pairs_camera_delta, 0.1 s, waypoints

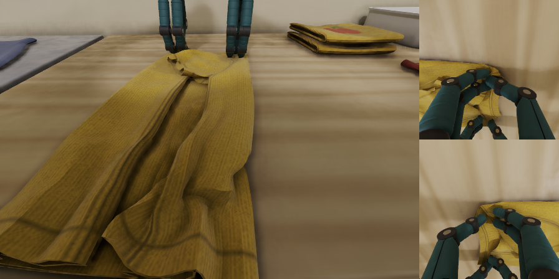R 55 -189 374, -1 76 65, -11 64 -76, 11, tips 0 -14 143, 12 15 145, -12 14 145. L -65 -198 387, 0 77 64, 11 -64 76, 0, tips 0 3 138, 12 -8 143, -12 -2 140. Base. Head 0 40. Camera 895, 0 -77 -64

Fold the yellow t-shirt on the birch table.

R: position x=+0 y=+1 z=-1 rotation rx=-0.5 ry=+0.7 rz=+0.0 grip=+2 thumb thumb_x=+0 thumb_y=-1 thumb_z=+1 index index_x=+0 index_y=+0 index_z=+1 middle middle_x=+0 middle_y=+1 middle_z=+0 | L: position x=+0 y=+3 z=-1 rotation rx=+0.4 ry=+0.3 rz=+0.2 thumb thumb_x=+0 thumb_y=-8 thumb_z=-3 index index_x=+0 index_y=+13 index_z=-5 middle middle_x=+0 middle_y=+4 middle_z=+0 | base forward=+0 left=+0 turn_left=+0.0
